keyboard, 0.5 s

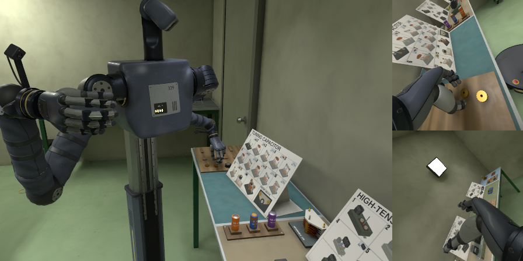R -175 110 517, 94 4 33, 33 1 -94, 96, tips 15 -12 123, 21 106 124, 4 106 125, -13 107 122, -28 104 102. L 117 667 1439, 0 100 0, -46 0 89, 42, tips 15 -19 124, 24 -75 125, 6 -75 125, -10 -40 66, -22 -39 60. Base. Camera 711, 0 32 95, 100 0 0

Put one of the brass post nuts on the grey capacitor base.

L> d2 f11 s2 x1
